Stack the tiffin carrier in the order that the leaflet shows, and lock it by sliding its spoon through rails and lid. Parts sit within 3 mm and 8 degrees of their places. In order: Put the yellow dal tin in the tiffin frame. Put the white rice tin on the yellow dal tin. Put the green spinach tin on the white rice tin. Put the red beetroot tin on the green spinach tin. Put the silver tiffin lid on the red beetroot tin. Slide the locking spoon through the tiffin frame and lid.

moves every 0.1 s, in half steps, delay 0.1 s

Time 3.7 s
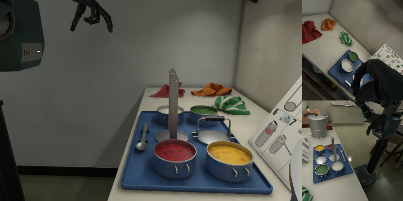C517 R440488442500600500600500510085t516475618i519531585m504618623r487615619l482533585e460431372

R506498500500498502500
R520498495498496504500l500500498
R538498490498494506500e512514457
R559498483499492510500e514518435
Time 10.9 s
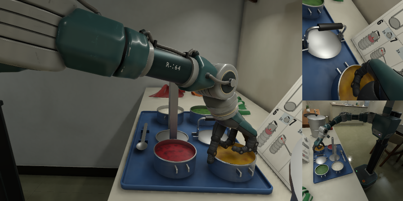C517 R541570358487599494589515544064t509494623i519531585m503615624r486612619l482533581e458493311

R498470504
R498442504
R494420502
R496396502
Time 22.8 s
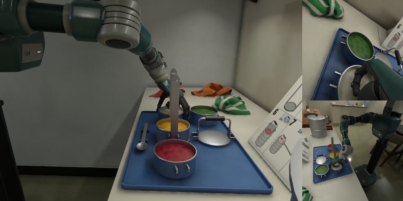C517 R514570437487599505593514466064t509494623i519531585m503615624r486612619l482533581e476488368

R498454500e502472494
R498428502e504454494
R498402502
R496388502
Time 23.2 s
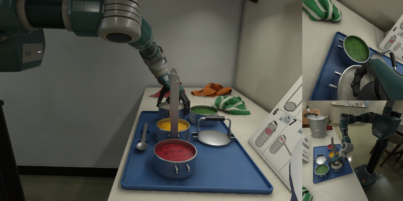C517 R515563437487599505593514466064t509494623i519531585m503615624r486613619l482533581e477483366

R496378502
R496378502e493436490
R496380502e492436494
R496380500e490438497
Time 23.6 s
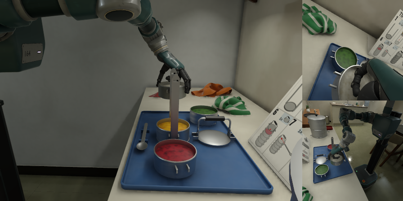C517 R515540437487599505593513466064t509494623i519531585m503615624r486613619l482533581e476471364

R496382494500500502500e487442489
R497382482500498502500e487446483
R496396460500496500500e486454459
R492416430500494500500e482460431
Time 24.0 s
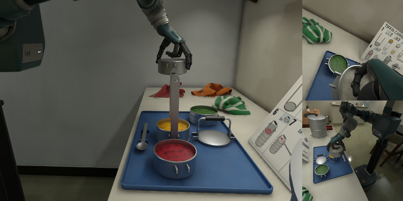C517 R515517436487599505593514466064t509494623i519531585m503615624r486613619l482533581e474459361

R491444404500492500500
R490468390500490500500
R492490388498490500500
R492498392498492500500e468510398
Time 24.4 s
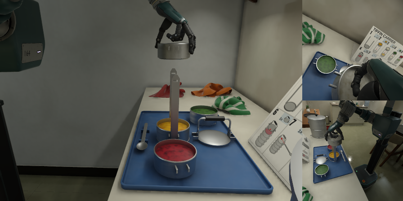C517 R513504418487599505595514471064t509494623i519531585m503615624r486613619l482533581e470454344

R491504416498494500500e472510419
R493514446e481512447
R497518478498498500500e493512474
R498512494e497508490
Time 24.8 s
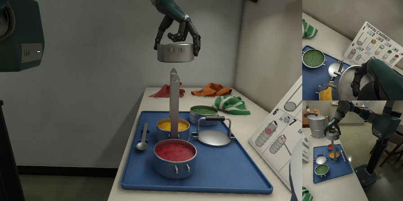C517 R512506400487599504596514476064t509494623i519531585m503615624r486613619l482533581e464456327

Re498502496
hold
hold
R496508504500498500500
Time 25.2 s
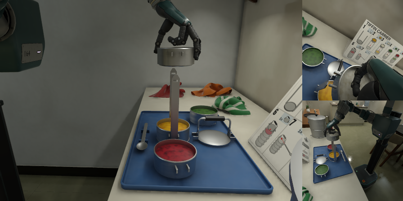C517 R512507399486599503596514476064t509494623i519531585m503615624r486613619l482533581e464457326

R496522506
R496538506
R496544504
R496548502
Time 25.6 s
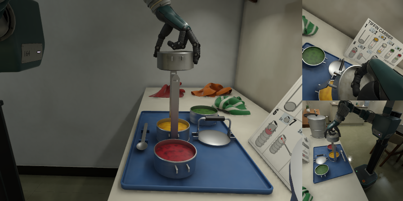C517 R512512400486599504596514477064t509494623i519531585m503615624r486613619l482533581e465459326

R498548500
R498548502
R498554502e506522500
R498566502e506526500
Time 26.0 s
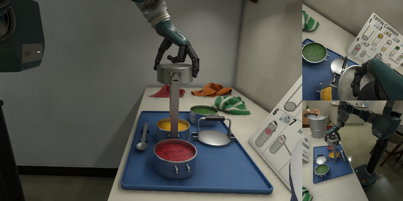C517 R512522400486599504596514477064t509494623i519531585m503615624r486613619l482533581e466464325

R498580502e508536502
R498590502e510546505
R500590502e508546504
R500586500e509540510
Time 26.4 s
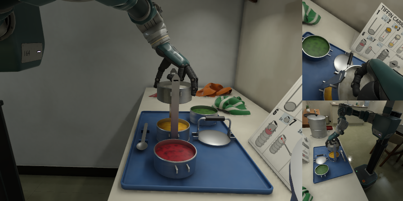C517 R512537400486599504596514477064t509494623i519531585m503615624r486613619l482533581e468470326

R500574500
R498554500
R498538500
R498524502
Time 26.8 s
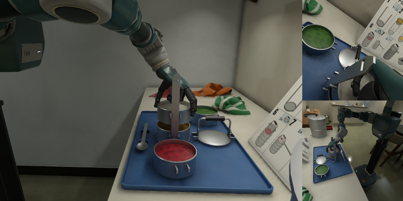C517 R512553400486599504596515477064t509494623i519531585m503615624r486613619l482533581e469478327

R498518502
R498510502
hold
hold
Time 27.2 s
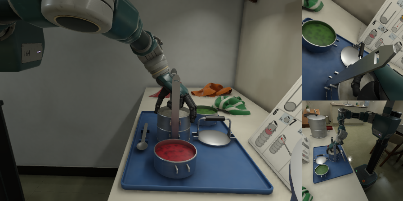C517 R512557400486599504596514477064t509494623i519531585m503615624r486613619l482533581e469480328

Rt507504502m500502499r500504499
Rt511486497m500504499r499506498
Rt511485497m500504499r499507497
Rt510483494
R498500502t501486493m501500500r501499501
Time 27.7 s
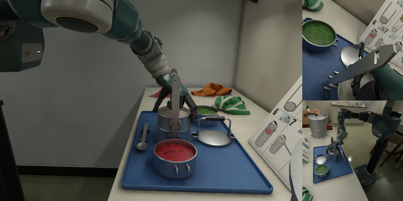C517 R512557400486599504596514477079t519481621i519531585m503619623r485619616l482533581e469480328

Rt496493496r501496502
Rt494499499r501496502
Rt496503501m500499500r501498501
hold
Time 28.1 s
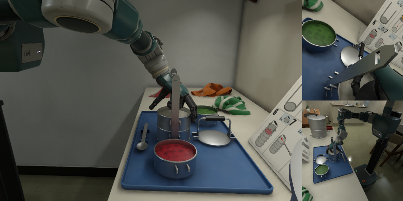C517 R512557400486599504596514477088t517472616i519531585m504619623r486616618l482533581e469481328

Rt500502501
Rt500502501
Rr500499501
Rr500498501
R498492502r501497501
R500478500r501497501
R502452500
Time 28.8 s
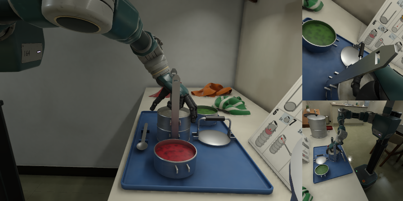C517 R512557400486599504596514477083t516476618i519531585m504618623r486615619l482533581e469480328

R500424502e493458490
R498400504r500501500
R498390504r499502499
R505386510
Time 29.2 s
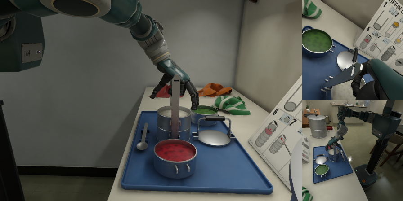C517 R512544400486599504596514477083t516476618i519531585m504618623r487614619l482533581e468473327

R513388519e497448512
R528398535500498502500e506452536
R545414552e515462557
R560438567500498500500e524478579
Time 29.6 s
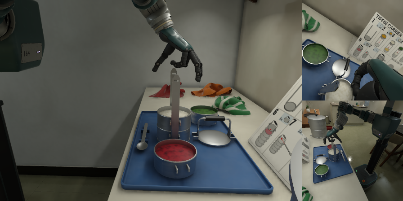C517 R516522403486599504596514477083t516476618i519531585m504618623r486615619l482533581e468463329

R570460574500496498500e527490591
R574482580e525502599
R576500580500496498500
R574520578
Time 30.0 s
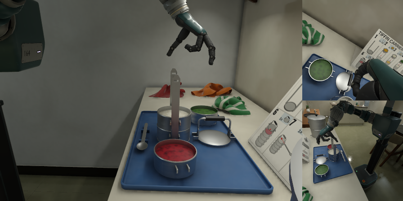C517 R529513417485599503597515479083t516476618i519531585m504618623r486615618l482533581e472460347

R570542574500498498500
R560566563
R547588548500498498500
R530604528e503562556
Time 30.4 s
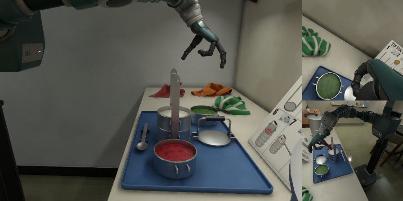C517 R544520432485599503597515481083t516476618i519531585m504618623r486615618l482533581e475467368

R515614515e500562532
R506612506e501562522
R500608500e499558514
R498588500e497548512
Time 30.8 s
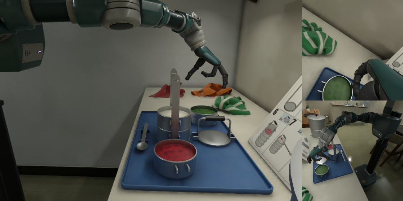C517 R548541436485599503597515482083t516476618i519531585m504618623r486615618l482533581e476479376

R498564500e497544512
R498538500e496536508
hold
hold
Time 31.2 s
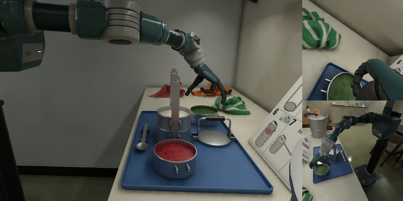C517 R548555436485599503597515482083t516476618i519531585m504618623r486615618l482533581e475487378

R496498500
hold
R498502500
R498516500
R496532500e494536508
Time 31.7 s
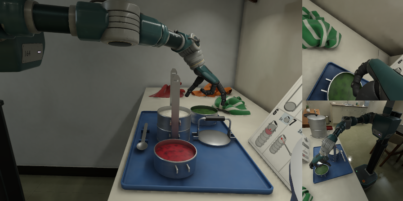C517 R548556436486599503597514482083t516476618i519531585m504618623r486615618l482533581e475488377

R496550500e491552511
R496558498500502498500e491554513
R496554500
R496542500
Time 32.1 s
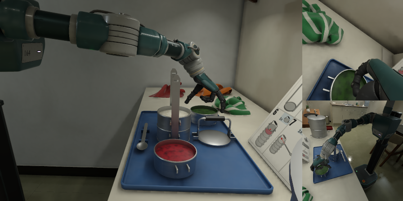C517 R548565436486599503597514481083t516476618i519531585m504618623r486615618l482533581e474496379

R496522500
hold
R498498500
hold
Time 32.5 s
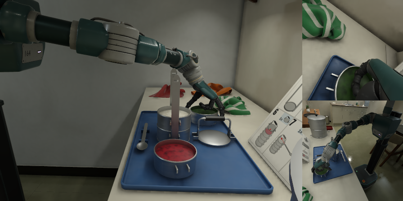C517 R548570436487599503597514481083t516476618i519531585m504618623r486615618l482533581e473499380

hold
Rt500504502m500488503r501490503
Rt499514506r501489504
Rt497514504m500489502r501490503
Rt497523505m500499499r500494501
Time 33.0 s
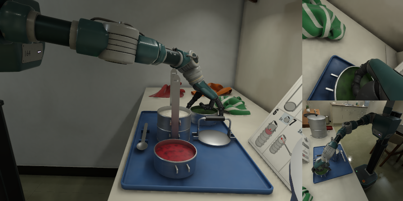C517 R548570436487599503597514481074t515481620i519531585m504609626r487607621l482533581e473499380

Rt494531505m500491501r500493501
Rt491532503
Rt489533501
Rt489532501m501487502
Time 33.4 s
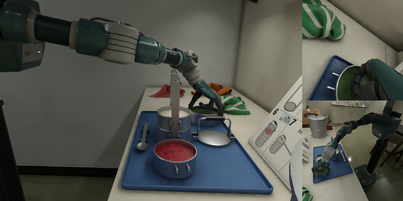C517 R548570436487599503597514481067t512490623i519531585m503612624r486609620l482533581e473499380

Rt493529501m501485503r502486504
Rt498522502m501483503r502486504
hold
hold
R496488500
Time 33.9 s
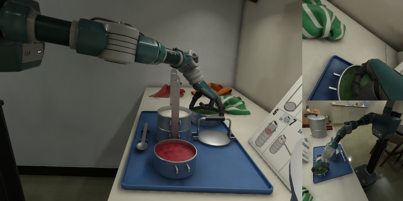C517 R548570436486599503597514481065t508493623i519531585m503615624r486613619l482533581e473499380

R496472500
R498444502
R498420502
R496400502
